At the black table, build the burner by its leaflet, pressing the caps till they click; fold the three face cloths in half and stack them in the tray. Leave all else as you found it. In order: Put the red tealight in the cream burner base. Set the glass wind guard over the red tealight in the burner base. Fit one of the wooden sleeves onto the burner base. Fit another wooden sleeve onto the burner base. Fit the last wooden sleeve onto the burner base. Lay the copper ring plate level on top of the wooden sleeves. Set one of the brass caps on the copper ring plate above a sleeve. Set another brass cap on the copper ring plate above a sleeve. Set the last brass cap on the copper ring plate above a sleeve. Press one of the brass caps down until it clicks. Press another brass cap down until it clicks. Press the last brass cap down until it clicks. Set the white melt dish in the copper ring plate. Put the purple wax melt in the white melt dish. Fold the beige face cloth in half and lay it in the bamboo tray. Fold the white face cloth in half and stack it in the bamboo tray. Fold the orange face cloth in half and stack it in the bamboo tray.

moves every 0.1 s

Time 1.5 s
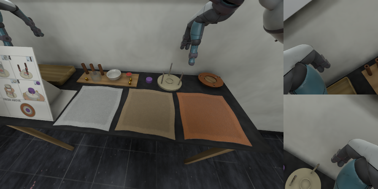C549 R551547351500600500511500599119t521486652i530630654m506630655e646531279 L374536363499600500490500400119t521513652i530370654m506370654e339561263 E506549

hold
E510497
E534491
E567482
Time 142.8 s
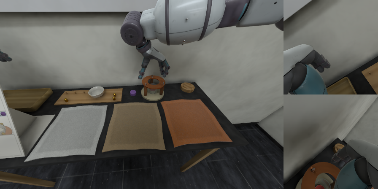C542 R516570370494600504594504533119t521486652i530630653m505630654e597494318 L352540336499600500509500400119t521513652i530370654m506370654e336564231 E495542

R498500500500497500500t500503501i500493501m500495500
R495500499500493499500t500507501i500490501m500492500
R492500497500488499500t500510501i500490500m500490500
R489500497500485499500t500510501i500491500m500489501
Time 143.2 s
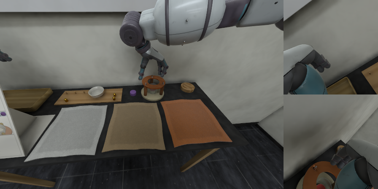C542 R515570369495600503592504540110t521492653i530621655m506624654e597494318 L352540336499600500509500400119t521513652i530370654m506370654e336564231 E495542

R488500497500484499500t500510500i500490500m500489501e499495498
R488500497500484498500t500510500i500490500m500489500
R488500496500484498500t500510500i500489500m500489500
R488500496500484499500t500510500i500490500m500490500
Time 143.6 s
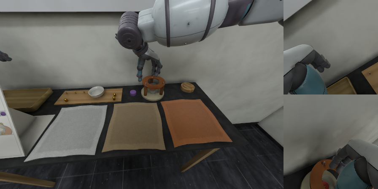C542 R510570368497600502579501561083t521505653i529608655m506610655e596493317 L352540336499600500509500400119t521513652i530370654m506370654e336564231 E495542

R489500497500484499500t500510500i500489500m500490500
R489500497499484499500t500509500i500489500m500489500
R489501497499484499500t500509500i500489500m500489500e503498498
R489501497500484499500t500509500i500489500m500489500
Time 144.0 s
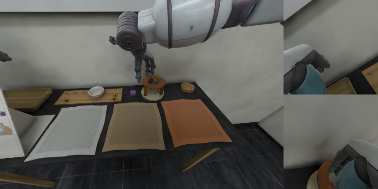C542 R504571366499600500560501580055t521518654i529592655m506594655e597493317 L352540336499600500509500400119t521513652i530370654m506370654e336564231 E495542

R488500496500484499500t500510500i500489500m500489500
R488500496500484499500t500510500i500495500m500494500
R489500497500484499500t500510500i500496500m500494500
R489500497500484499500t500502499i500496499m500498499e504500498
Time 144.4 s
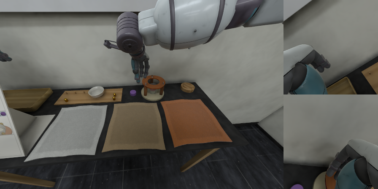C542 R499571365502600500539499592033t521530654i529583655m506584655e598493317 L352540336500600500509500400119t521513652i530370654m506370654e336564231 E495542

R489501497499484499500t501509497i500492498m500494498e504499498
R489500497499484499500t500502500i501500500m500499500
R488500497500484499500t500503500i501500500
R488501496500484499500t500508499i500496499m500498500
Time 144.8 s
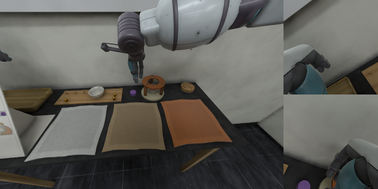C542 R495571364504600500518500598025t522535652i530579654m506581654e599493316 L352540336500600500509500400119t521513652i530370654m506370654e336564231 E495542

R487502497500484499500t499500500i500502500m500501500
R486503497500484499500i500504501m500501500e503502500
R485506497500484500500e501504501
R484507498500484500500e502506502
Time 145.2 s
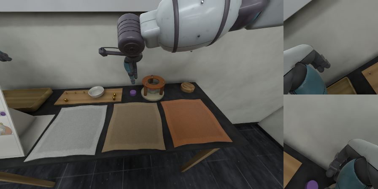C542 R488572362506600501491499600026t521535653i530581654m506582654e600495317 L352539336499600500509500400119t521513652i530370654m506370654e336564231 E495542

R484507498500483500500e500508503
R484507498501484500500e500507503
R484507498501484500500e500507503
R484508498500484500500
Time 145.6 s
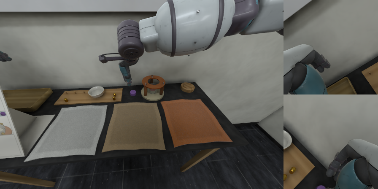C542 R481575361506600504466499594026t521535653i530581655m506582654e599497318 L352540336499600500509500400119t521513652i530370654m506370654e336564231 E495542

R483508499500484500500
R483508499500484500500
R484507499501484500500
R484508498501484500500e497505503
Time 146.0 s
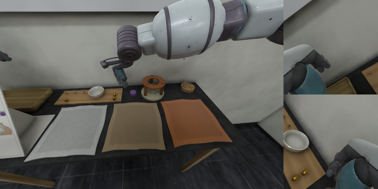C542 R474579361507600506444499583026t521535653i530581655m506582654e598502320 L352540336499600500509500400119t521513652i530370654m506370654e336564231 E495542

R484508498500484500500
R484507498500484499500
R484507498500483499500
R484508498500483500500
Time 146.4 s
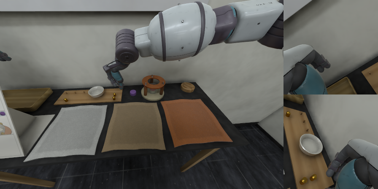C542 R467581360507599508425500567026t521535653i530581655m506582654e595504322 L352539336499600500509500400119t521513652i530370654m506370654e336564231 E495542

R484509499500484500500e494508505
R485511499500485500500e492507505
R487513499500486500500e493509505
R491516498500488500500
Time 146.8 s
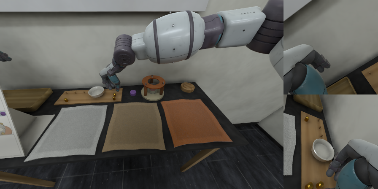C542 R460587359505599509412500548026t521535653i530581655m506582654e591508324 L352540336499600500509500400119t521513652i530370654m506370654e336564231 E495542

R494512500500492501500
R496509500500494501500
hold
R499501499
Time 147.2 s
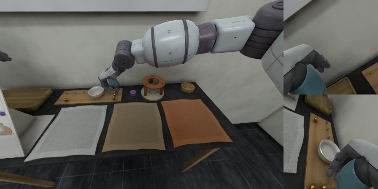C542 R458591359504599510408500539026t521535653i530581655m506582654e590511326 L352539336499600500509500400119t521513652i530370654m506370654e336564231 E495542

hold
R500500500
hold
R501502500
R501504500
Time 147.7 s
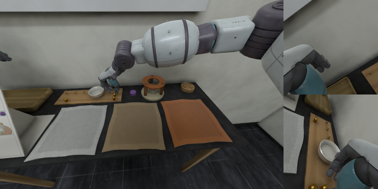C542 R458591359504599510408499539026t521535653i530581655m506582654e590512326 L352539336499600500509500400119t521513652i530370654m506370654e336564231 E495542

R501505500
R501506500
R501506499500500499500
R501506499
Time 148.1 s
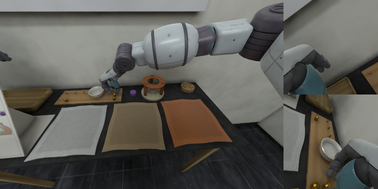C542 R459593359504599510408500539026t521535653i530581655m506582654e590513326 L352539336499600500509500400119t521513652i530370654m506370654e336564231 E495542

R501505499
R501506500
R501506500
R500506500
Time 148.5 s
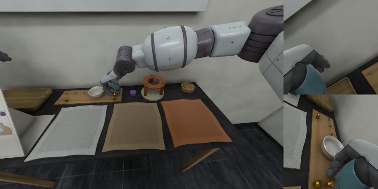C542 R459596359505599510408500539026t521535653i530581655m506582654e590514326 L352539336499600500509500400119t521513652i530370654m506370654e336564231 E495542

R500505500e500499500
R500503500
R500502500
R500502500
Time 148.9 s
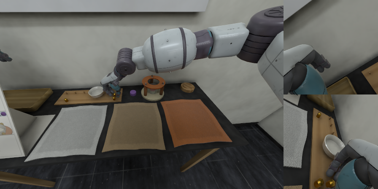C542 R459598359504599510408500539026t521535653i530581655m506582654e590515326 L352540336499600500509500400119t521513652i530370654m506370654e336564231 E495542

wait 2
Rt500501500i500498500m500498500
Rt500504500i500496500m500495500
Ri500496500
Ri500495500m500495500
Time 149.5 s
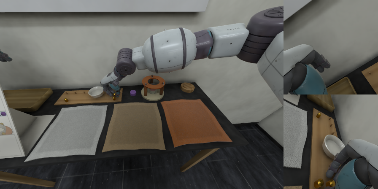C542 R459598359504599510408500539019t521538653i530578655m506577654e590515326 L352540336499600500509500400119t521513652i530370654m506370654e336564231 E495542

Rt500503500i500495500m500495500
Ri500494500m500495500
Rt500503501i500494500m500495500
Rt500503501i500494500m500495500
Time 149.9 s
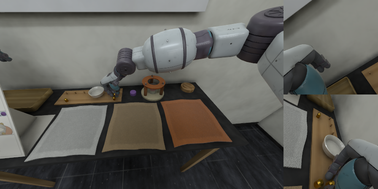C542 R459597359504599510408500539011t521541653i530573655m506571655e590515326 L352540336499600500509500400119t521513652i530370654m506370654e336564231 E495542

Rt500504500i500493499m500495500
Rt500501500i500493500m500499500
Rt500507498i500495498m500498499
Rt501517495i499491496m500495497
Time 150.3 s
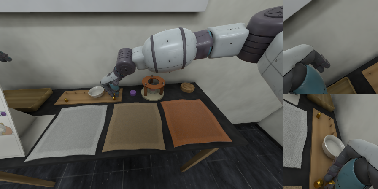C542 R459598359504599510408500539006t521542653i530568655m506569655e590515326 L352540336499600500509500400119t521513652i530370654m506370654e336564231 E495542

Rt503525491i499486493m501492496
Rt503525491m501491496
Ri499486494
Ri499487495m501490496
Rm501490495
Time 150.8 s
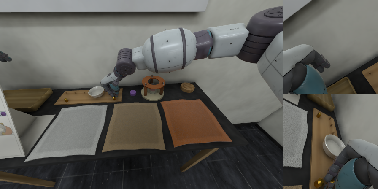C542 R459598359504599510408500539002t522545653i529566654m506569655e590515326 L352540336499600500509500400119t521513652i530370654m506370654e336564231 E495542

hold
hold
R500494500
R501487500
R504480502t501517494i500491496m501492496
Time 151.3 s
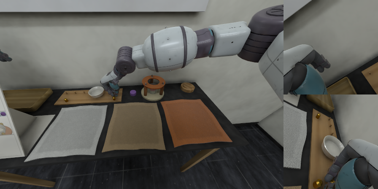C542 R459595359505599510408500539002t522545653i529567654m506569654e590514326 L352540336500600500509500400119t521513652i530370654m506370654e336564231 E495542

R508476504t500516495i500492497
R514478507e512489493
R520481509e518490491
R523483511e520495491
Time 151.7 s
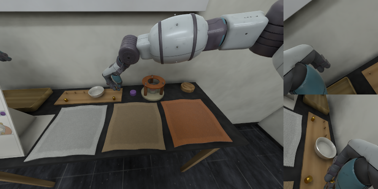C542 R465586362504599510408500539003t522545653i530567654m506570655e596509323 L352539336500600500509500400119t521513652i530370654m506370654e336564231 E495542

R524483511e520497491
R524483511e518496491
R523482510e519495490
R523483510e517497491
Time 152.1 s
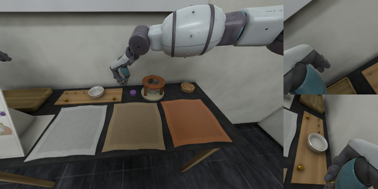C542 R475578366504599510408500539003t522545653i530567654m506570655e605507319 L352540336500600500509500400119t521513652i530370654m506370654e336564231 E495542

R524486511e517499491
R525488511e516499491
R526491511e517502491
R527492511e518505491
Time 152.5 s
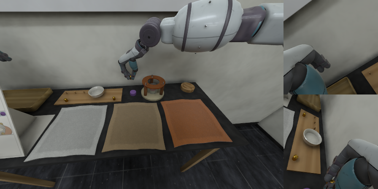C542 R486573371504599510408500539003t522545653i530567654m506570655e613507315 L352540336500600500509500400119t521513652i530370654m506370654e336564231 E495542

R528496511e517505491
R528497512e517503490
R528497511
R528497511
